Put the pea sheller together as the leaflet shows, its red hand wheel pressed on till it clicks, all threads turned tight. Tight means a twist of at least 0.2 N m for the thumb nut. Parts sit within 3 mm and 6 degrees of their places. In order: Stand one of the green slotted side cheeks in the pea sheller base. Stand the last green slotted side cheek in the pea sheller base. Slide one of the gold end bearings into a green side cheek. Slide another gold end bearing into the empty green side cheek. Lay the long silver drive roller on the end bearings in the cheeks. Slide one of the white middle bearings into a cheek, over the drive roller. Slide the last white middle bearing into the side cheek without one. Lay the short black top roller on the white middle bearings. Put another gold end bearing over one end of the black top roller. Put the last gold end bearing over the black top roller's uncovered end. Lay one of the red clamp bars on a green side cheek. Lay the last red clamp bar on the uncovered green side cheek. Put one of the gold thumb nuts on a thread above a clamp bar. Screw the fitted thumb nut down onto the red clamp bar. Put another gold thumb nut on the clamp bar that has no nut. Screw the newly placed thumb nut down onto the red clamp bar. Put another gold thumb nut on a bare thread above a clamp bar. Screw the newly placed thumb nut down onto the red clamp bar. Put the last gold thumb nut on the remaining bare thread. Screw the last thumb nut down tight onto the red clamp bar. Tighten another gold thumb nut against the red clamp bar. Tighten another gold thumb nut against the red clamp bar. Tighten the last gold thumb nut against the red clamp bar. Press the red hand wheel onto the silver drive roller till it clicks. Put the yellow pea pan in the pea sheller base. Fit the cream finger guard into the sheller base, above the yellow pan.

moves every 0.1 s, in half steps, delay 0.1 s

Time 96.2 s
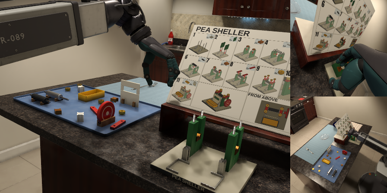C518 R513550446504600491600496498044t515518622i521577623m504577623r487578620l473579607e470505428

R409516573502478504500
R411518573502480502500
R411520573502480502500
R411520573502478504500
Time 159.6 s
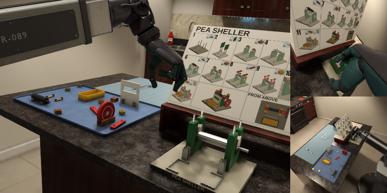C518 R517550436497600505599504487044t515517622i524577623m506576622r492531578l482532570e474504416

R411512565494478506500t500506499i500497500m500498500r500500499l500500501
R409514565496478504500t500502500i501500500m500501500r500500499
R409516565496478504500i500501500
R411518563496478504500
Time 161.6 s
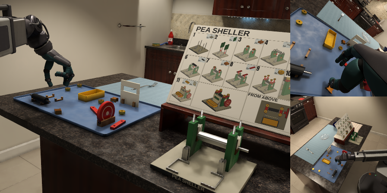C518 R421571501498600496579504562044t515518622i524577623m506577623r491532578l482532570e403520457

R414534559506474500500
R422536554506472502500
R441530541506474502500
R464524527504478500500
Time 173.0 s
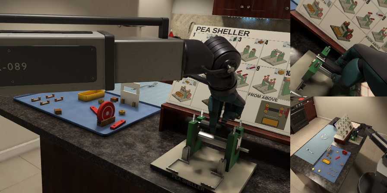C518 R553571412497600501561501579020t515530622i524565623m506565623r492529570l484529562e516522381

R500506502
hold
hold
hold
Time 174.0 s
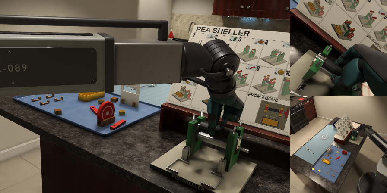C518 R553572412497600501561501579024t515528622i524566623m506567623r492529571l484529562e516523381

Rt500496500i500505500m500505500r499500500
Rt500492500i500507500m500508500r500501503l500500503
R500500502t500492500i500508500m500509500l499502506
Rt500495500m500505500r500501503
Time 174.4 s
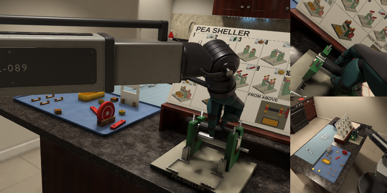C518 R553572412497600501561501579033t515524622i524571623m506572623r492529572l483529563e516523381

Rr500501503
Rr499501503l500501502
R502498500l500501502
R502488500l500501502
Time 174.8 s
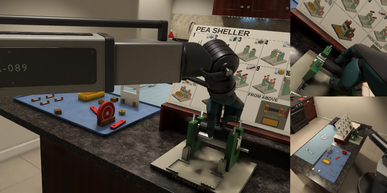C518 R552572413497600501561501579043t515519622i524576623m506576623r491531577l482531568e516523381

R502480500l500501502
R500476500l500501502
R500480502
R502488502
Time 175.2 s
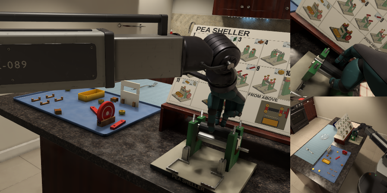C518 R552568412497600501561501579043t515519622i524576623m506576623r491531578l482532570e516520381

hold
R502500500
R500500500
R498496502t500502500i500496500m500497500
R494476506498502500500t500501500m500499500
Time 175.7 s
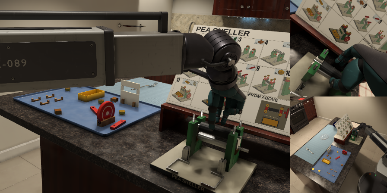C518 R552567412497600501561501579043t515519622i524576623m506576623r491531578l482532570e516519381

R483458515498506502500t501509498i499492499m500495499r500500498l501500500
R457448535496510506500t500501500i500498500m500498500r501500500l501500501
R432450553495510510500t500501500i500499500m500499500
R417462565491510511500t501510498i499495499m500494498r500499498l501500499
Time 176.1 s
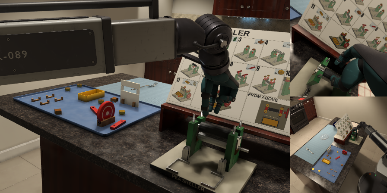C518 R546558417495600499565504576033t515523621i524570623m506573623r492531578l482532570e512512385

R409478569491512511500t500501500i500501500m500499500r499500500l500500501
R407490569493510509500
R405496570492510507500
R405502568492510505500
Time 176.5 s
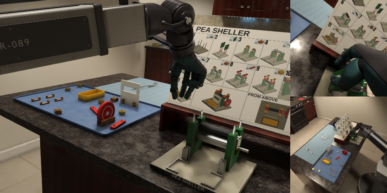C518 R527554431488599494570513570031t515525621i524570623m506571623r491531579l482532571e496506399

R405506568492508503500r500500499
R403508566492508503500
R403510564494508500500
R403514564496508500500
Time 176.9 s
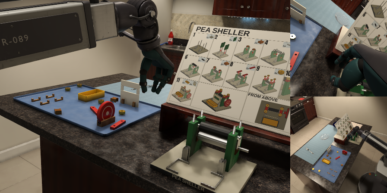C518 R506555445487598489575518564033t515524622i524571623m506571623r491531579l482532571e478506412

R402516562496508498500
R400518562496508496500
R402520560498508496500
R400522558500508496500
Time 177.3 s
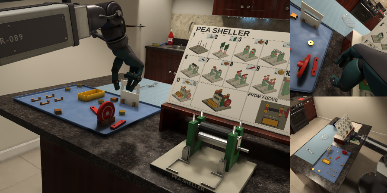C518 R485559457489598486579517559033t515524622i524571623m506571623r491531579l482532571e459509424

R402524556502508496500
R402526556502508496500
R402528554504508494500
R402530552506508494500
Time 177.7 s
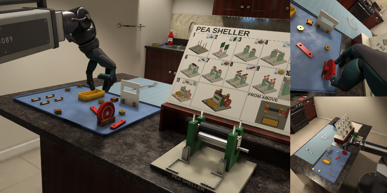C518 R464564469492599487583513554033t515524622i524571623m506571623r491531579l482532571e439513434

R402536550508508495500
R404538550508510495500
R403544548510510495500
R409552543510510497500
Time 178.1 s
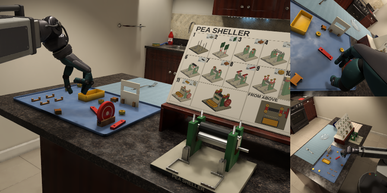C518 R443571480497600493587506548033t515524622i524571623m506572623r491531579l482532571e420520441

R419556536510510497500
R446554526508510499500
R469544514
R490526505502502502500
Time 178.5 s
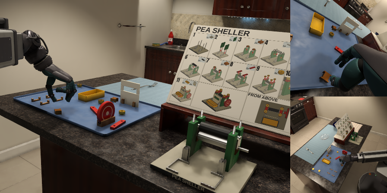C518 R428583487499600499591501542033t515524622i524571623m506572623r491531579l482532571e404530447

hold
R504500500
hold
hold
hold
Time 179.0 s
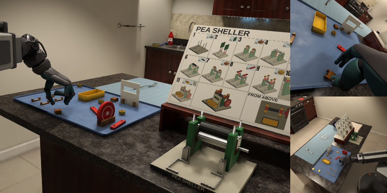C518 R427585487499600500591501542033t515524622i524571623m506572623r491531579l482532571e403533448

hold
R506498498
hold
R504500500
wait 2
R500506500
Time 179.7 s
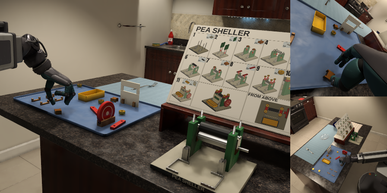C518 R428585487499600500591502542033t515524622i524571623m506572623r491531579l482532571e403533447

R498518498502502500500
R498526498
R500530498
R502528500500500498500
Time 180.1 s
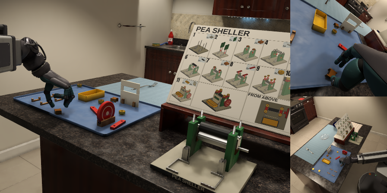C518 R427588487499600500591501541033t515524622i524571623m506572623r491531579l482532571e403535447

R502524500
R502514500500500500500
R504506500
hold
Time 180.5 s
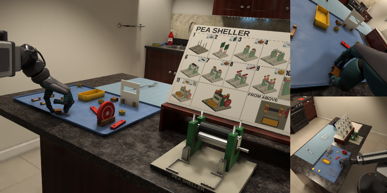C518 R427593487500600500591500541033t515524622i524571623m506572623r491531579l482532571e402540447

R506500502
hold
hold
hold
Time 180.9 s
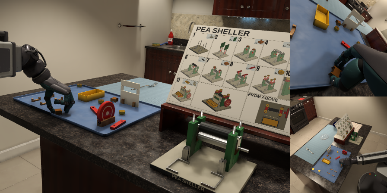C518 R427593487500600500591500541033t515523622i524571623m506572623r491531579l482532571e403540447

Rt500499500i500497500m500498500
Ri500494500m500495500
Ri500493500
Ri500493499m500495500
Ri500493499m500495500
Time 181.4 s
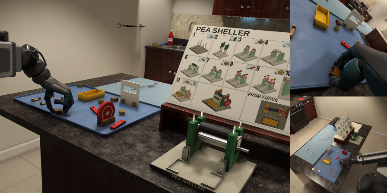C518 R427593487500600500591500541029t515523622i524565623m506567623r491531579l482532571e403540447

Rm500495500
Rm500495500
Ri500497499m500495500
Ri500495499m500495500
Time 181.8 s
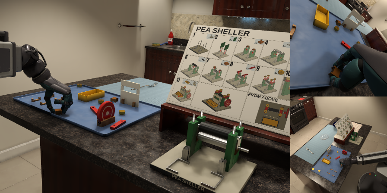C518 R427593487500600500591500541023t515522622i524560622m506561623r491531579l482532571e403540447

Ri500496499m500495500
Ri500505501m500495500
Rt501510498i499503500m500497498l501500499
Rt502522495i498496499m500493496r501499496l501500497
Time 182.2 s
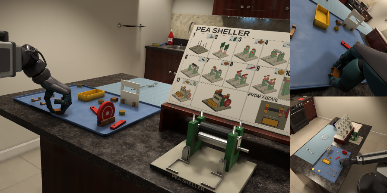C518 R427593487500600500591500541022t515521622i524559622m506557624r491531579l482532571e403540447

Rt503531490i498488497m499488493l502499496
Rm499485492r500499496l502499496
Rt502528490i498486496m498481491r500499496l502500496
Rt502529489r500499496l501499496
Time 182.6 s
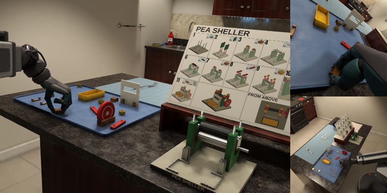C518 R427593487500600500591500541017t516526622i524558622m508558623r492530575l483531566e403540447

Ri498488496r500499496l501499496
Ri498490497m496483491r500499496l501499496
Rt503531488r500499496l501499501
Rm497487494
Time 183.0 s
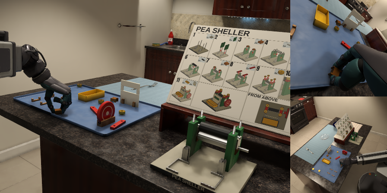C518 R427593487500600500591500541017t515525622i524557622m506557623r492529570l484530561e403540447

Rl501500503
hold
Rt503530488
Rm500486493
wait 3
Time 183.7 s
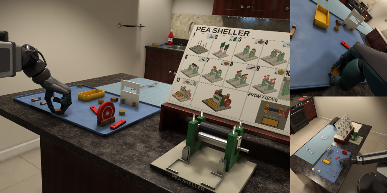C518 R427593487500600500591500541017t515525622i524557622m506557624r492529570l484529562e403540447

hold
R504480500
R508456497500504500500
R529436486498512500500
R552428472496522498500
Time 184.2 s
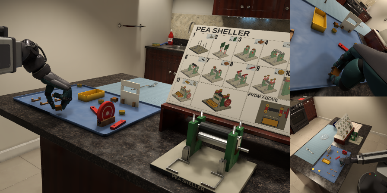C518 R428587487500600500592500539017t515525622i524557622m506557624r492529570l484529562e403536447

R573434460494526498500
R585444453492526499500
R592454449492524499500
R594460447492522499500
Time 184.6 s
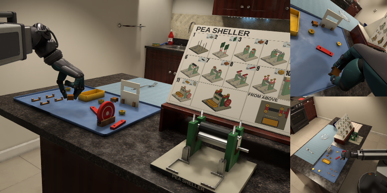C518 R443574478500600496597501522017t515525622i524557622m506557624r492529570l484529562e412525446

R596464444492522499500
R596468446494522498500
R598470446496522498500
R598472444498522498500
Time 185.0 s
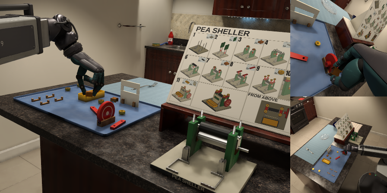C518 R462567467499600492600502507017t515525622i524557622m506557624r492529570l484529562e426519442

R600474444498522498500
R600476444498522496500
R600476442500522494500
R598478442502522494500
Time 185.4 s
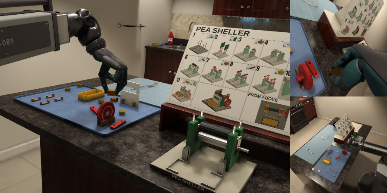C518 R482561455499600491600501491017t515525622i524557622m506557624r492529570l484529562e442514437

R598480442502522494500
R600482444503522492500
R600484442503522490500
R598486442505522488500
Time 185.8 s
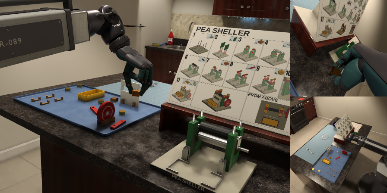C518 R502557443502600494597497476017t515525622i524557622m506557624r492529570l484529562e457512431

R598488442505522488500
R598490442505522486500
R598494442505524484500
R598498442507526481500
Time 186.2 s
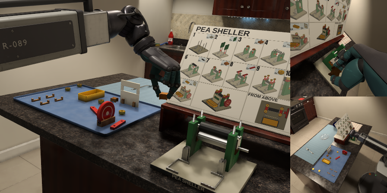C518 R522555431509600496591490460017t515525622i524557622m506557624r492529570l484529562e472511424

R594508445506530479500
R582520451504530480500
R554534470503522486500
R525540486501512492500
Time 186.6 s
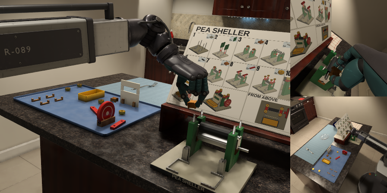C518 R541557421521598497580481442017t515525622i524557622m506557624r492529570l484529562e485515420

R506528498
hold
hold
hold
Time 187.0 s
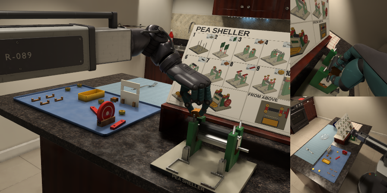C518 R542561420523597497577480440017t515525622i524557622m506557624r492529570l484529562e487520420

R502502500
hold
hold
R500502500
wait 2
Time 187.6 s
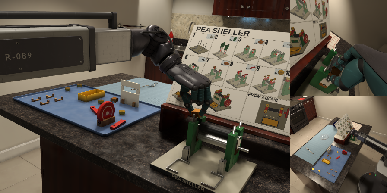C518 R542562420523597497577480440017t515525622i524557622m506557624r492529570l484529562e487521420

hold
R502498502496498502500
R502498506494496502500
R502504506
R502508502
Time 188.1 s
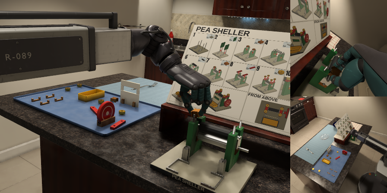C518 R542562420522597495578479441017t515525622i524557622m506557624r492529570l484529562e487521420

R502506500
R502504500
R502504500
R502506500
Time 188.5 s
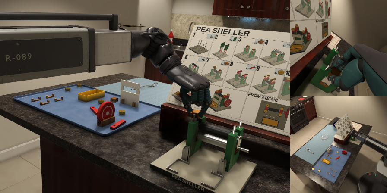C518 R542563421522597495579479442017t515525622i524557622m506557624r492529570l484529562e487522421

R504504498
R504502496
R502502494
R502502494500500504500
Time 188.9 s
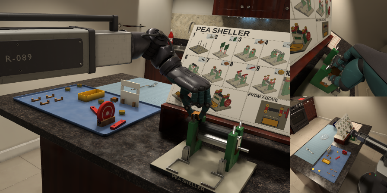C518 R542564420522597495579479442017t515525622i524557622m506557624r492529570l484529562e488522420

R506502496501500514500
R510504497504500526500
R512506499504500532500
R512506499504500532500
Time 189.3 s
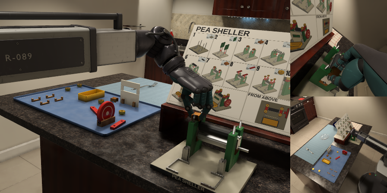C518 R542565419513599496580487442017t515525622i524557622m506557624r492529570l484529562e492520420

R508506501502500520500
R504506502
R500506502500500502500
hold
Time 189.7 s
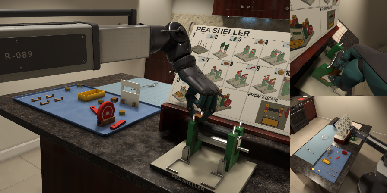C518 R543566420498600498581500441017t515525622i524557622m506557624r492529570l484529562e499518420

hold
Rt502523492i499492498m499489495r500500498l500500502
R502502500t501508498i500497499m500496498r500500499l500500501
Rt500499500i500501500m500501500r499500500l501500500
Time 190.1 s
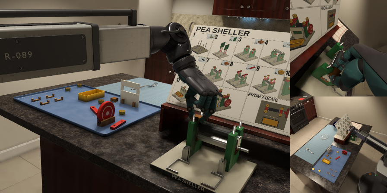C518 R543566420498600498581501441017t515525622i524557622m506557624r492529570l484529562e499518420

Rr499500500l501500500
Ri499501500m500501500r500500499
Rt500500499i500501500m500502500r500500499
Rt500498499i500503500m500504500
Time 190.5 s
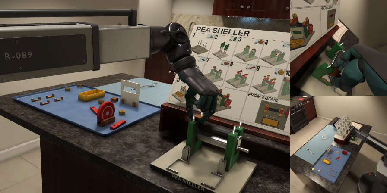C518 R543566420498600498581500441021t515523622i524559622m506558624r492529571l484529562e499518420

R502500502t500496500i500508501m500510500r500501502l500501502
Rt500494500i500512501m500517499r500501503l499501504
R502500500t500497500i500510500m501517498r500501503l499503506
Rt501500500i500506500m501510499r499501503l499502505
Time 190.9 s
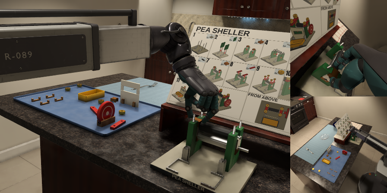C518 R543566420498600498581501441033t515519622i524567623m506568623r492529573l483530563e499518420

R502498500t500503500m501500500r499501503l500502504
Rt500504500m500496501r500501503
Rm500496501r500501502l500501502
Rt500502500l500501502
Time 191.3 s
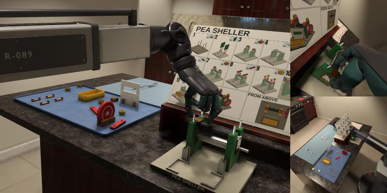C518 R543566420498600498581501441039t515520622i524573623m507575622r491531577l482532568e499518420

Rm500499500
R500490500500498500500t500499500i500501500m500501500
R498470502498494500500t500499500l500500501
R491454517498484502500
